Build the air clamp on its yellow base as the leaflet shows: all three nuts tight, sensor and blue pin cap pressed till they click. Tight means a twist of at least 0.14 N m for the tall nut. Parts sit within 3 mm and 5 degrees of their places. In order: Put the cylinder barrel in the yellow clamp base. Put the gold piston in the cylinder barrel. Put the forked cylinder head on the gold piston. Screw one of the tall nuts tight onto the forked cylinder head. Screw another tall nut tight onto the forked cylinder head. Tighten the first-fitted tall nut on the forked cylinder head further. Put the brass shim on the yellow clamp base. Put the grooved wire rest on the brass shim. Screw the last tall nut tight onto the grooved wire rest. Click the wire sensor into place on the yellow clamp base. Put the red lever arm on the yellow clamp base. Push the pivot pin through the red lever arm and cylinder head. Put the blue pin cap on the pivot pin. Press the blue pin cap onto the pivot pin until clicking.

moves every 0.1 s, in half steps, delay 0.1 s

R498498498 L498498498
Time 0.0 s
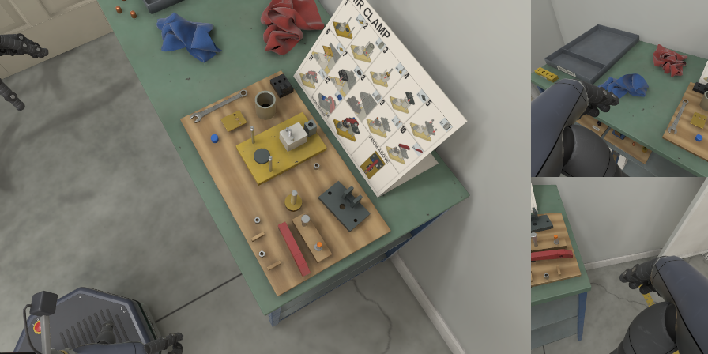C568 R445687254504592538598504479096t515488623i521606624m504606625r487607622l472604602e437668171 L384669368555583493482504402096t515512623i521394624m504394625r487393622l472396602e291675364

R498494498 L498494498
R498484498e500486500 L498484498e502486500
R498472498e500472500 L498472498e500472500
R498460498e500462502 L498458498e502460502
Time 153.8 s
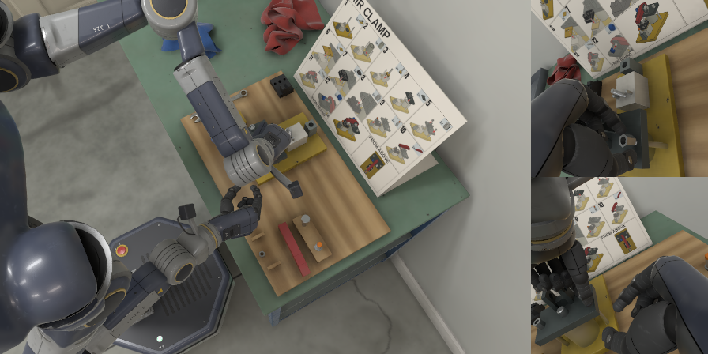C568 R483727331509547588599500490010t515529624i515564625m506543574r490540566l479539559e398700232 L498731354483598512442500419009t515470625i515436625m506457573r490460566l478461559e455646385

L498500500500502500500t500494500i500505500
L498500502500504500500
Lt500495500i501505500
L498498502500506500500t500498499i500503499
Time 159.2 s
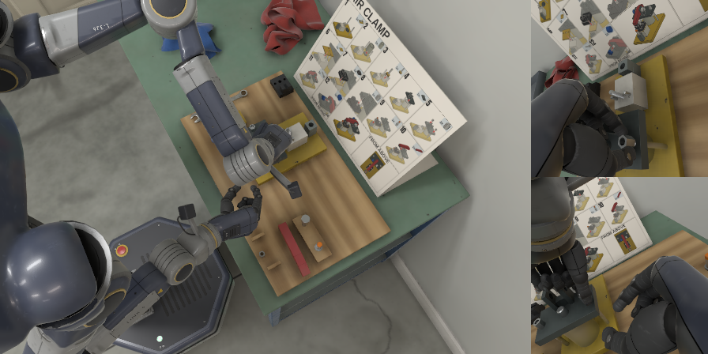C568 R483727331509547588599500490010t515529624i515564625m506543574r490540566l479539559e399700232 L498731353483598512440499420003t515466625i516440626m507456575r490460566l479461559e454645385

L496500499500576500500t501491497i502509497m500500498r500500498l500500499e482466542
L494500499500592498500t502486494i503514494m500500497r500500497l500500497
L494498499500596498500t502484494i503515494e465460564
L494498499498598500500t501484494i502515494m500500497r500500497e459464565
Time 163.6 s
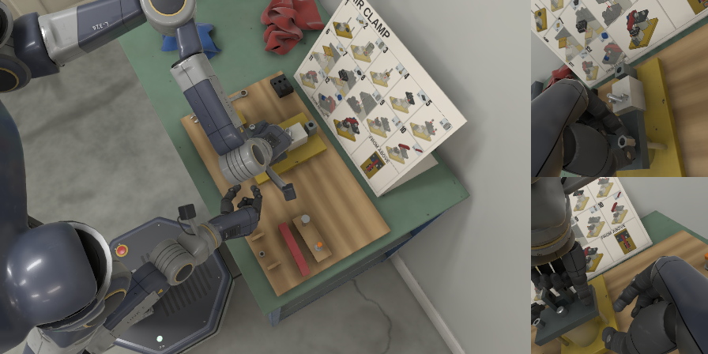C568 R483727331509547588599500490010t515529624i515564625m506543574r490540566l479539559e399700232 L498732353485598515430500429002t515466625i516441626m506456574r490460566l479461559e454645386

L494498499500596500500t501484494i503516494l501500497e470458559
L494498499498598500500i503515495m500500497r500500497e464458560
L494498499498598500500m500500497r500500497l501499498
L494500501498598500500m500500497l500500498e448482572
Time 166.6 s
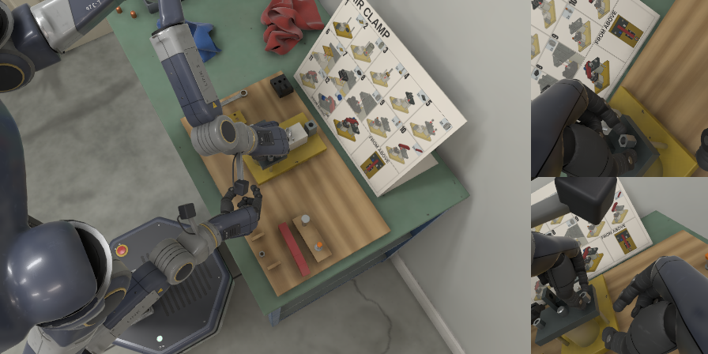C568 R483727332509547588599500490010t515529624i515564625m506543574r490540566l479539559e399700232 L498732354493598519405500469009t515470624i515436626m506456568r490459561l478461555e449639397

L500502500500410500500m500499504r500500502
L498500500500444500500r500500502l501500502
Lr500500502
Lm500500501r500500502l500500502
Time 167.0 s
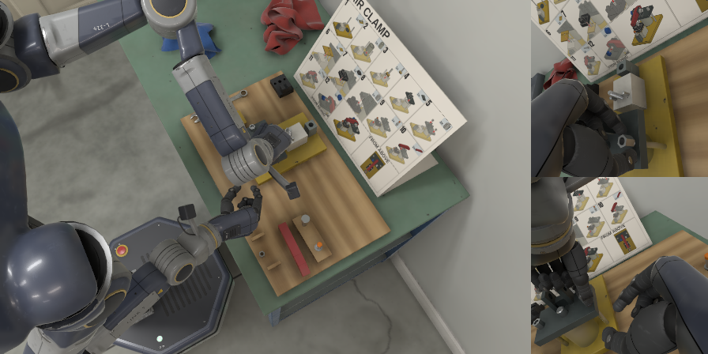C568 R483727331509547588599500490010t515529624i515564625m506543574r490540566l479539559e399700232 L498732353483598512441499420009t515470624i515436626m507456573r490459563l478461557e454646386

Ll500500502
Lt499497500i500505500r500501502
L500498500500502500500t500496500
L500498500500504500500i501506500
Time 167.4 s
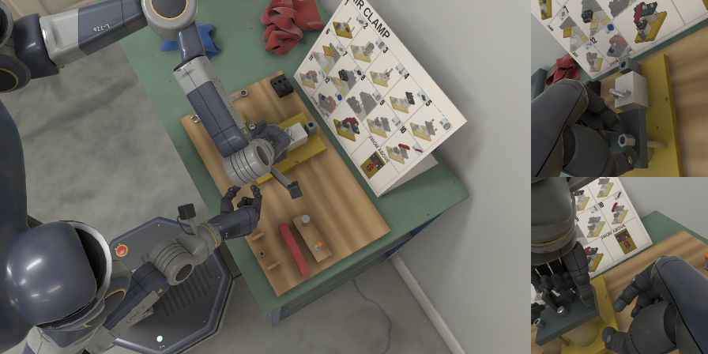C568 R483727331509547588600500490010t515529624i515564625m506543574r490540566l479539559e399700232 L497732353483598512441500419008t515470624i515437626m507456574r490459566l478461559e454647385

Lt500496500i500501499
L496500499500508500500t500496500
L496500499500540500500t500497499i501506498r500500499e494482517
L496498499500576500500t501492497i502513496m500500497r500500498l500500498
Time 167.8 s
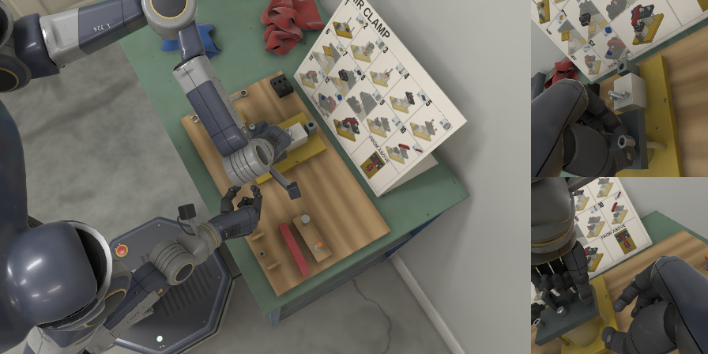C568 R483727331509547588600500490010t515529624i515564625m506543574r490540566l479539559e399700232 L498732353483598513438500422003t515466624i515440625m507456574r490460566l479461559e454646386

L494498499500592500500t501487495i503518494r500500497l501500497e475460555
L492500499498596500500t501485495m500500497r500500497
L492498499498598500500i503515495m500500497r500500497l501499497e459462565
L492498501498598500500m500500497r500500497
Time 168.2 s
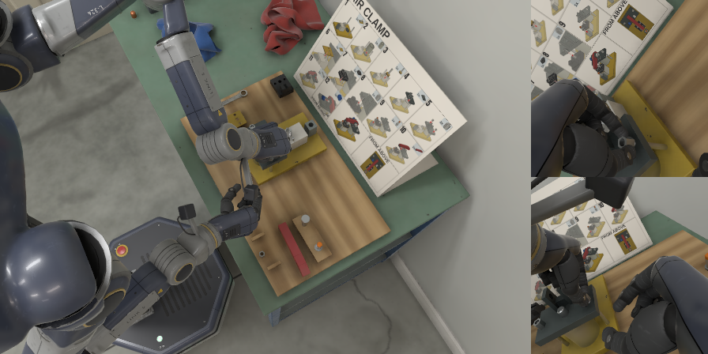C568 R483727331509547588600500490010t515529624i515564625m506543574r490540566l479539559e399700232 L498732353494598521403499475001t516465624i516443625m507456571r490460564l479461557e449639397

L492500501498598500500m500500497r500500497l500500498e447482570
L494500501498598500500m500500497r500500497l500500498e458470545
L494500501498592500500e484438498
L496500501498584500500m500500497r500499497l500499498
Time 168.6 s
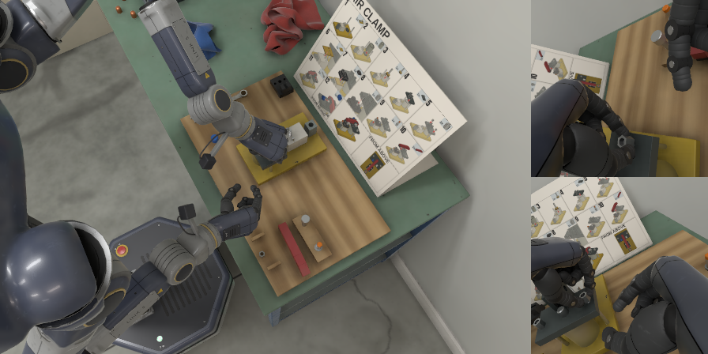C568 R483727331509547588600500490010t515529624i515564625m506543574r490540566l479539559e399700232 L497732353510598519413499548001t515465624i517442626m507456568r490460560l479460554e440632409

L500498502498572498500
L500496502498556498500t502487495m500500497l500499498e512474471
L500498502500546500500r499499499e505500495
L497500504500544502500
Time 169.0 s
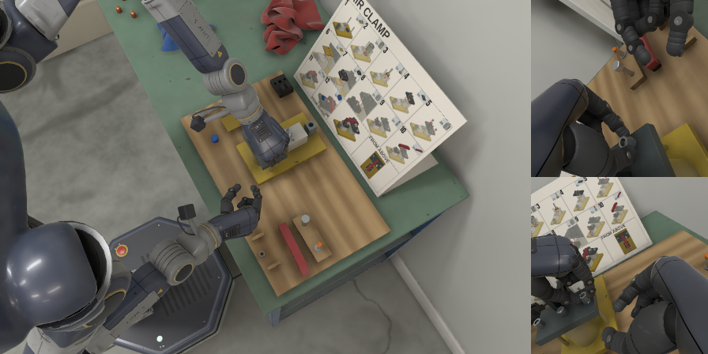C568 R483727331509547588600500490010t515529624i515564625m506543574r490540566l479539559e398700232 L497732353520598510451501587001t516466624i517443625m507456565r490460558l479459552e441620402

L497498504500538502500e504510501
L498498502500522500500t501486495m500499499r500499499
hold
hold
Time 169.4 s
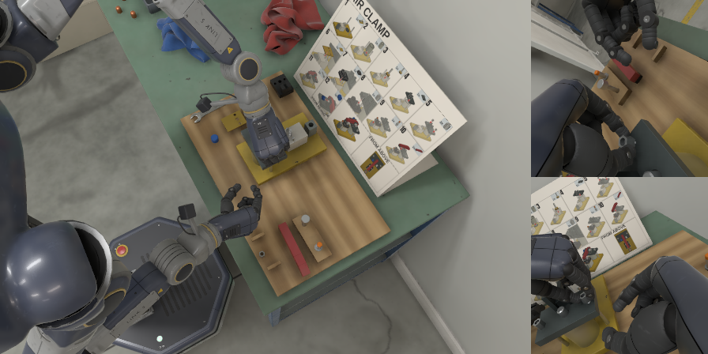C568 R483727331509547588599500490010t515529624i515564625m506543574r490540566l479539559e398700232 L497732353521598505476500597001t516465624i517443626m507456563r490459557l478459551e442622403

L498498500502498500500t501491497i501510496
L500498500502490500500t500498499i500502499e498500502
L500498500500456500500t500501500i500499500
L500498498500420500500t500502500i500498500
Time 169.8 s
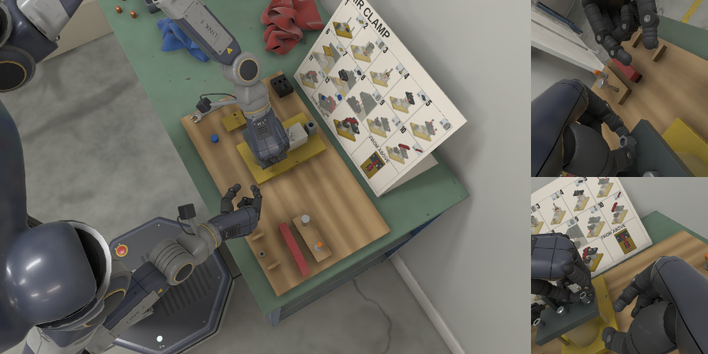C568 R483727331509547588599500490010t515529624i515564625m506543574r490540566l479539559e398700232 L497732353520598506473499596002t516466624i517442625m507455563r490458556l478459551e442622403

L501498496500404498500t500503500i500497500
L501498496500402498500e507528505
L499500496500404500500t501502500i500498500e510556515
L498502500502408502500e515574512
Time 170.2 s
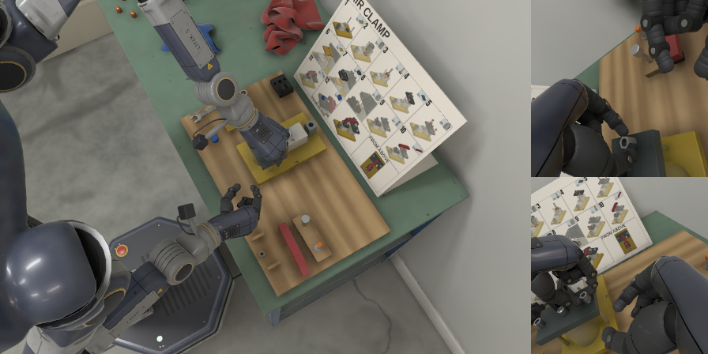C568 R483727331509547588600500490010t515529624i515564625m506543574r490540566l479539559e399700232 L498731353513598517419501558008t516470624i517439626m507455563r490458556l478459551e442622403

L500500500502406500500t500499500i499498500m500501505r500502503l500502502
L500500498502404500500t499500500m500502507r500501506l500502505e540550453
L501500496500402500500i499499500m500501508r500501506l500501504
L503500496502402500500i499500500m500500505l501500503e539542434
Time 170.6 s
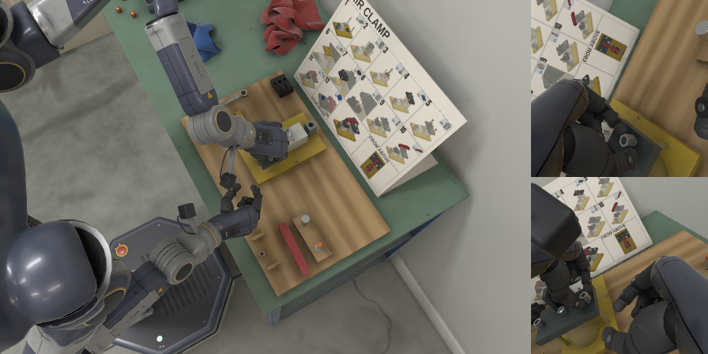C568 R483727332509547588599500490010t515529624i515564625m506543574r490540566l479539559e399700232 L498732354497598521401500489008t516469624i517437626m507456567r490460559l478460553e447636400

L502500498502402500500i499500500m499500505r500500502l501500502
L500498500500408500500m499500502r500500502e528538443
L498500502500440500500m500500502r500500502l500500502
Lm500500501r500500502l500500502
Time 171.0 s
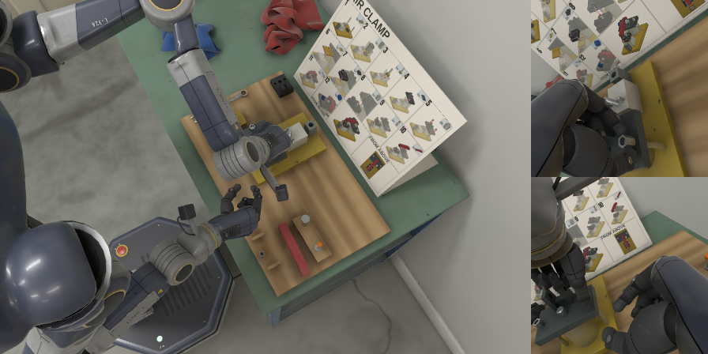C568 R483727331509547588599500490010t515529624i515564625m506543574r490540566l479539559e398700233 L498732353484598513434499425008t516470624i516437626m506457573r490460563l479461557e454645387

Lr500500502
Ll500500502
Lt499498501i500504500
Lt499496501i500506500
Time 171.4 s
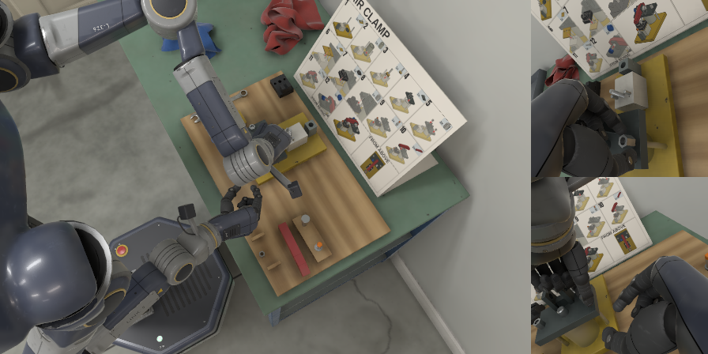C568 R483727331509547588599500490010t515529624i515564625m506543574r490540566l479539559e398700232 L498732354483598512441500419008t516470624i515437626m506457574r490460566l479461559e454646385

L498500500500504500500
Lt500494500i501506500
L498498500500506500500t500494499i500501499
L498498498500536500500t501496499i501505499
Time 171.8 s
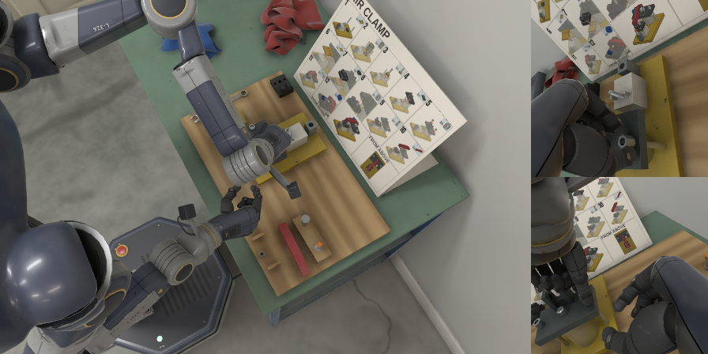C568 R483727331509547588600500490010t515529624i515564625m506543574r490540566l479539559e399700232 L498732354483598512439500420003t515466625i516441626m506457574r490460566l478461560e454646386

L496500497500572500500t501491497i502510496m500500499r500500499l501500499e482466542
L494500499500592500500t502486495i503516494m500500497r500500497l501500497
L494498499500598500500t502483494i503518493e468462560
L494498499498598500500m500500497r500500497e462460562
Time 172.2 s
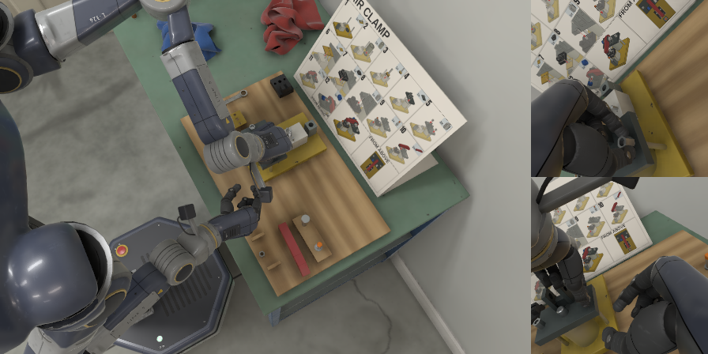C568 R483727331509547588600500490010t515529624i515564625m506543574r490540566l479539559e399701232 L498732353490598519410500457001t515465625i516442626m506457573r490460565l479461559e451640393

L494498501498598500500i502516494m500500497r500500497l501500498
L492498501498598500500t501483494m500500497l501500498e446484572
L494500501498596500500t501484494m500500497r500500497l500500498e458474547
L496500503498590500500m500500497r500500497l500500498e482440502
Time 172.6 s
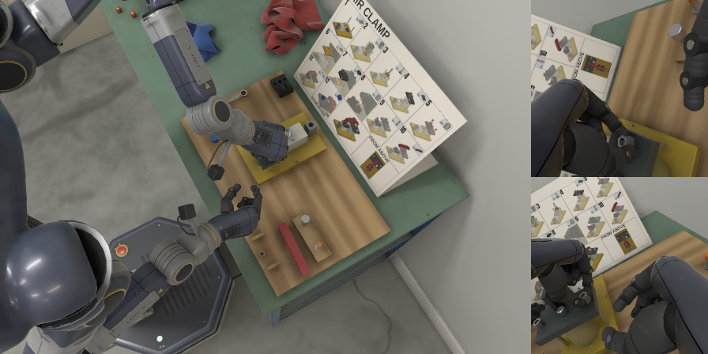C568 R483727331509547588600500490010t515529624i515564625m506543574r490540566l479539559e399700232 L497732353506598521405499530000t516464624i516442626m506456569r490460561l479461556e442634407

L497498504498586500500
L500496502498574498500m500500497r500499497l500499498
L502496500498556498500e510474473
L500498502500544500500i503517494m500500497l500499498e505500495
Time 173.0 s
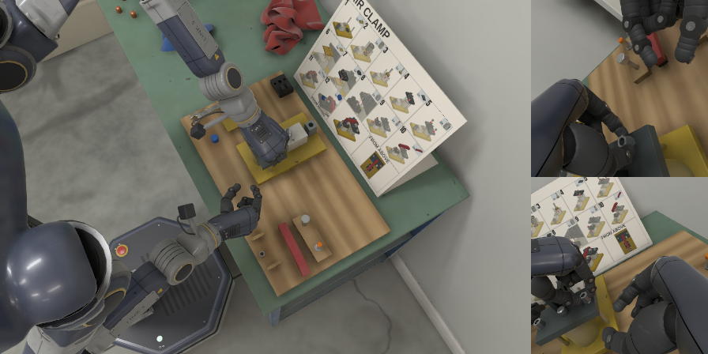C568 R483727331509547588599500490010t515529624i515564625m506543574r490540566l479539559e399701232 L497732353518598513442500582000t515464624i516442626m506456566r490460558l479460553e441620403

L499498504500542502500
L500498502500540500500t500483494m500499498r499499499l500499499e504510501
L500498502500524500500
L500498502500508500500
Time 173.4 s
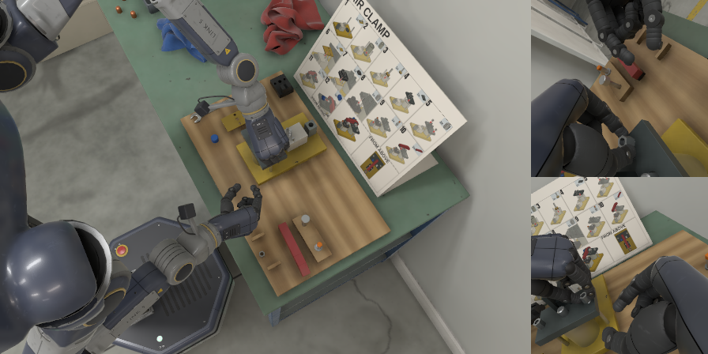C568 R483727331509547588599500490010t515529624i515564625m506543574r490540566l479539559e398700232 L497732353521598506473500596001t516465624i516442626m506456563r490459557l478459552e442621402

Lr500498499
hold
Lt500487496i502514495
L500498500500496500500t500495499i501505499r500501500
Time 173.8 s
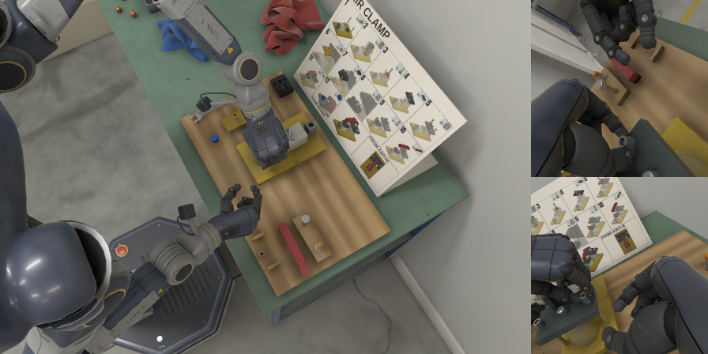C568 R483727331509547588599500490010t515529624i515564625m506543574r490540566l479539559e398700232 L497732354521598505477500597001t515465624i516442626m506455563r490457556l478459551e442622402

L500498500500490500500t500501500i500499500e495502507
L500498498500460500500t500502500i500498500e493498509
L501498496500424500500t500503500i500497500
L501498496500406498500t500504500i499496500
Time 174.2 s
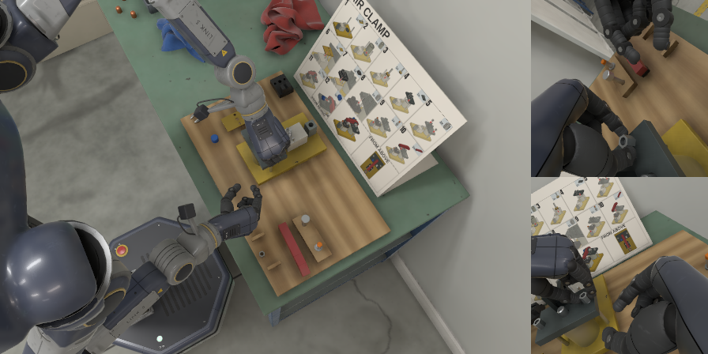C568 R483727332509547588600500490010t515529624i515564625m506543574r490540566l479539559e399700232 L497732354519598510455500589005t516467625i516440626m506455563r490458556l478459551e441621403

L499500496500402498500t500504500i499496500m500499503r500501504l500501503e505524507
L497500496500404500500t500502500m500500505e508556517
L496502497502406502500i500499499m500503506r500501507l501503504e515572512
L498502498502406502500t500499500m500502507l501501504
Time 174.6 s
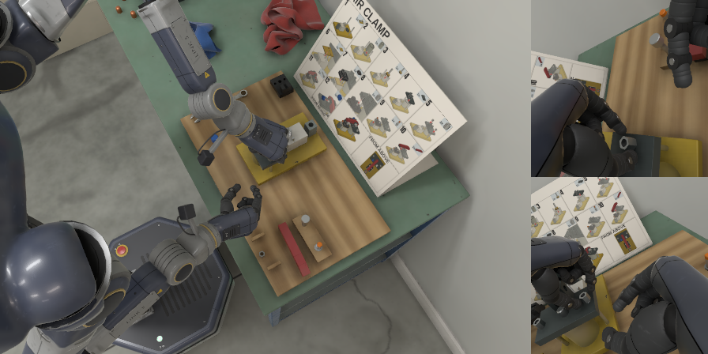C568 R483727331509547588599500490010t515529624i515564625m506543574r490540566l479539559e399700232 L498732353508598519407500536011t515471625i515436626m506455566r490459559l478460554e442626404

L500500498502404500500m500499504r500500504l500500503
L502500498502402500500m500499504r500500502l500500503e542546441
L500500498500402500500r500500502
L500500498500404500500e533540436
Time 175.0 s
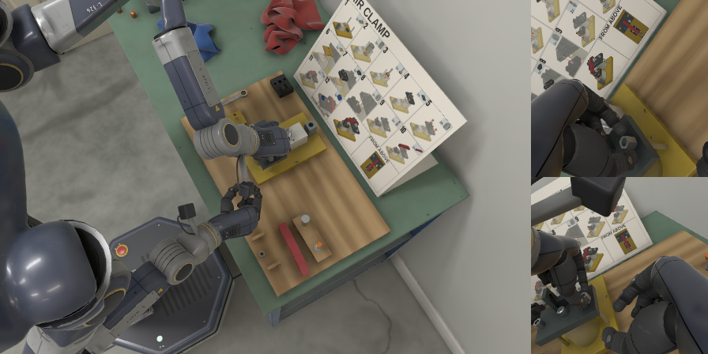C568 R483727331509547588599500490010t515529624i515564625m506543574r490540566l479539559e399700232 L498732354492598519407500463009t515470625i515436625m507456572r490459564l478461558e449639397

L500500500502406500500m500500502l501500501
L498500500502436500500r500500501
L496500499500476500500
L498500500500496500500
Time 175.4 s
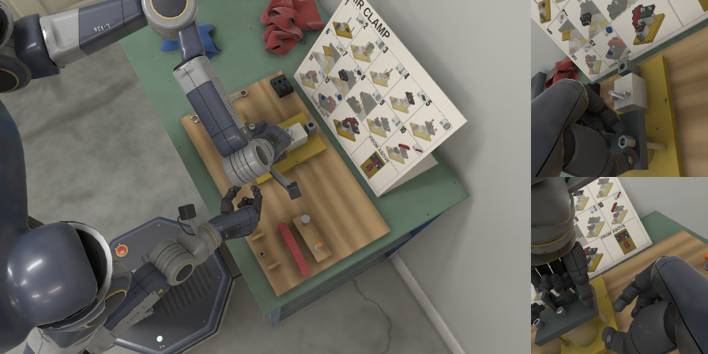C568 R483727331509547588599500490010t515529624i515564625m506543574r490540566l479539559e399700232 L498732354483598513441500419009t515470625i515436625m507456574r490460566l479461559e454647386

hold
hold
L498500500500502500500t500497500i500501500
L498500500500504500500t500494500i500504500
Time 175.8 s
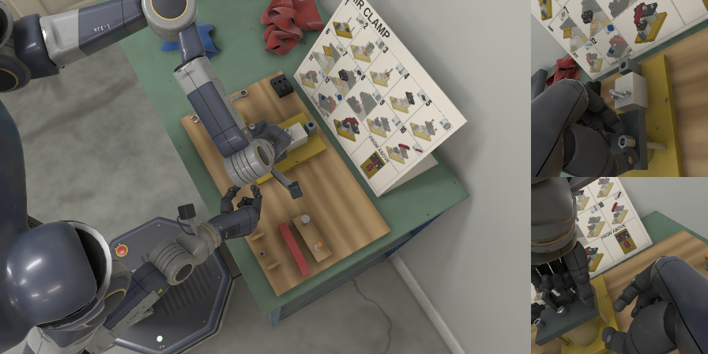C568 R483727331509547588600500490010t515529624i515564625m506543574r490540566l479539559e399700232 L498732354483598512441500419009t515470625i515436625m507456574r490460566l479461559e454647385

hold
L498498500500508500500t499495500i500504500
L496498499500540500500t500500499i501504500e491478523
L496498499500576500500t500498499i500501500
